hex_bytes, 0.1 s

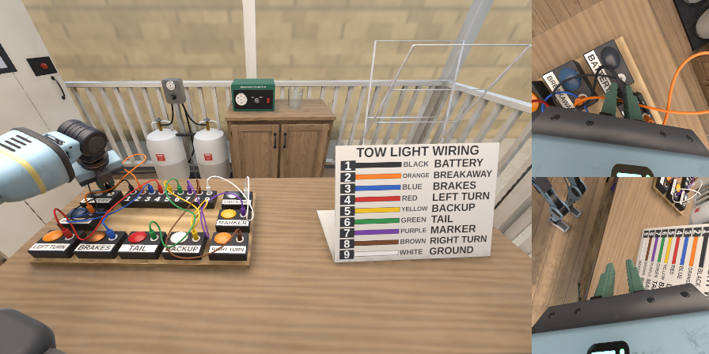R 427 251 118, -52 81 27, -43 -52 74, 21. L -498 411 520, -28 93 26, 65 -1 76, 13. Base. Head 17 35. Camera 1363, 0 58 81, 100 0 0

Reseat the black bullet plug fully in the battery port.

800800800800800800CEC8377FF82A800800800F0E800800800800800
